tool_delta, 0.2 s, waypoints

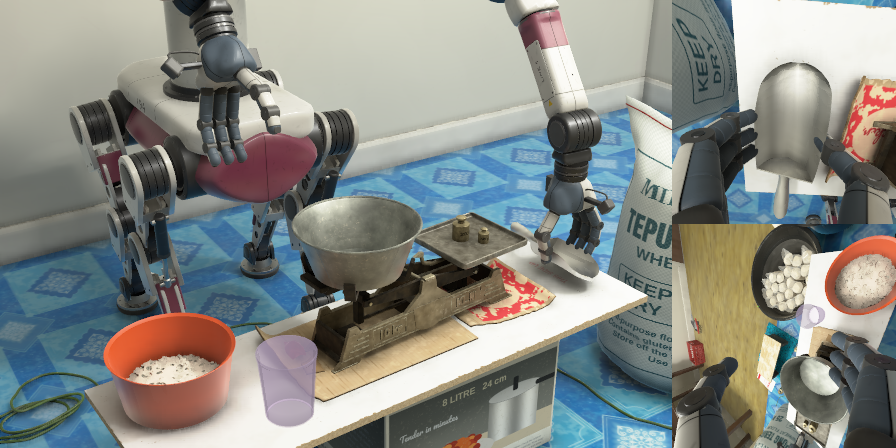R -135 473 1249, 28 81 -51, -59 57 58, 108, tips 0 -64 145, 23 61 147, 0 61 147, -23 61 147. L 403 822 1558, 1 100 0, -84 0 -54, 65, tips 0 44 145, 23 -38 147, 0 -38 147, -23 -38 147. Camera 1145, -1 44 90, 100 3 0

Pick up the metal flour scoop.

R495500501500500500485t500506500i500489500m500489500r500489500 L501506464499500492485t500478497i500515498m500515498r500515498
